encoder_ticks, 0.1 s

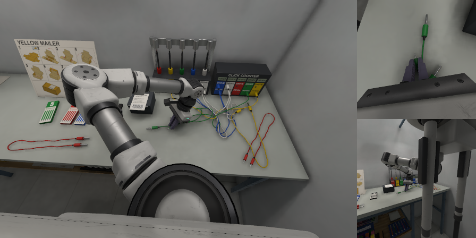R joints -50 104 110 118 83 95 -6, 608 61 19, -26 42 -87, 85 53 0, 10. Torso joints 602. Base. Head 4 54. Camera 243 5 584, 59 4 -81, 6 -100 0
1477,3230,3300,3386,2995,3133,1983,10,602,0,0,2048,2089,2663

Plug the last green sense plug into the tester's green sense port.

1482,3238,3281,3427,2969,3138,1941,0,602,0,0,2048,2087,2662
